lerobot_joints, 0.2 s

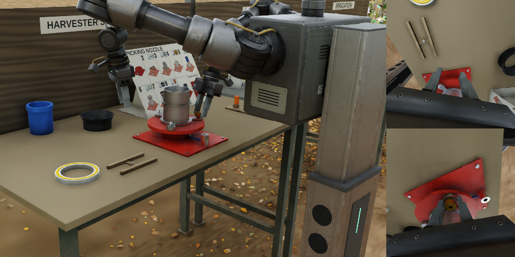R joints 102 9 -111 108 -50 0 104, 460 18 92, 3 31 -95, -100 9 0, 31. L joints 118 45 -122 105 -68 23 40, 507 322 172, -5 -15 -99, 95 -31 0, 42. Torso joints 748. Base. Camera -642 1130 565, 68 -66 -33, -69 -72 3
{"right_j1.pos": 101.5, "right_j2.pos": 8.7, "right_j3.pos": -111.4, "right_j4.pos": 108.1, "right_j5.pos": -50.4, "right_j6.pos": 0.5, "right_j7.pos": 104.1, "right_grip.pos": 28, "left_j1.pos": 118.2, "left_j2.pos": 44.9, "left_j3.pos": -121.7, "left_j4.pos": 104.8, "left_j5.pos": -68.1, "left_j6.pos": 22.9, "left_j7.pos": 40.4, "left_grip.pos": 38, "t1.pos": 748.4, "forward.pos": 0.0, "left.pos": 0.0, "turn_left.pos": 0.0}

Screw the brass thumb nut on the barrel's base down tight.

{"right_j1.pos": 101.4, "right_j2.pos": 9.6, "right_j3.pos": -111.7, "right_j4.pos": 107.1, "right_j5.pos": -50.4, "right_j6.pos": 1.5, "right_j7.pos": 102.4, "right_grip.pos": 27, "left_j1.pos": 118.1, "left_j2.pos": 45.1, "left_j3.pos": -121.9, "left_j4.pos": 104.5, "left_j5.pos": -68.0, "left_j6.pos": 22.9, "left_j7.pos": 39.9, "left_grip.pos": 39, "t1.pos": 748.5, "forward.pos": -0.2, "left.pos": 0.0, "turn_left.pos": 0.0}
